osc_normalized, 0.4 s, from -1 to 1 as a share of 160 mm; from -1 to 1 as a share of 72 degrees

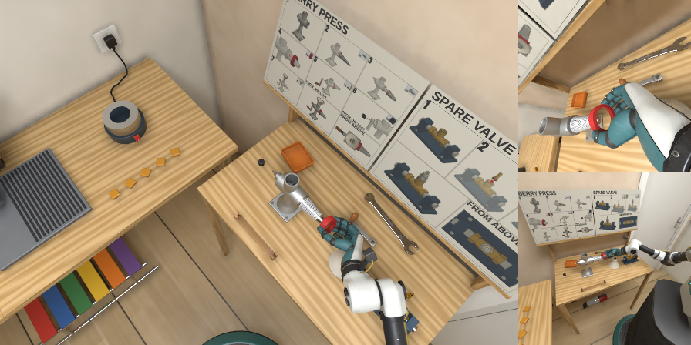R 536 -222 990, 63 72 -29, 60 -69 -41, 52, tips 15 13 124, 21 79 125, 4 80 126, -12 74 121, -28 76 109. Base. Camera 183 -70 1968, 45 6 -89, 12 -99 0

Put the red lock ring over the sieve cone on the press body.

[0.031, 0.033, 0.001, 0.017, -0.012, 0.001, 0.24, 0.000, 0.000, 0.000, 0.000, 0.000, 0.000, 0.000, 0.000, 0.000, 0.000, 0.000, 0.000, 0.000, 0.000, 0.000, 0.000, 0.000, 0.000]
